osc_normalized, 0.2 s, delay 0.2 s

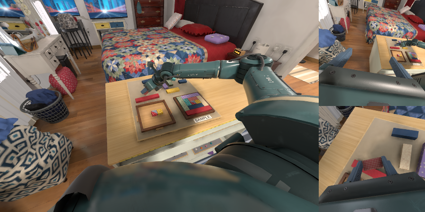R 588 -230 870, 60 29 -75, 44 -90 0, 55. L 222 295 1209, 85 -29 -45, -33 -94 -1, 110. Base. Head -30 46. Camera 99 -40 1258, 60 -35 -72, -50 -87 0

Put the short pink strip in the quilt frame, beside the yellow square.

[-0.154, 0.008, 0.006, -0.005, -0.002, -0.225, 0.18, 0.000, 0.000, 0.000, 0.000, 0.000, 0.000, -1.00, 0.000, 0.000, 0.000, 0.000, 0.000]
